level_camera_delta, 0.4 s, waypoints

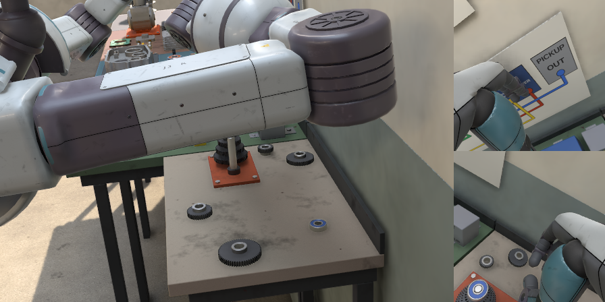R 15 427 1185, -6 98 18, 96 1 27, 6, tips 24 40 133, 27 76 135, 8 55 93. L 37 227 1498, 0 100 0, -99 0 -16, 119, tips 21 13 152, 30 -130 154, 6 -130 154. Camera 563, -4 39 92, 100 9 0

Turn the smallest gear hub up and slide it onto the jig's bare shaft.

R501497502502499501500t500500500i499501501m500500500 L500500501
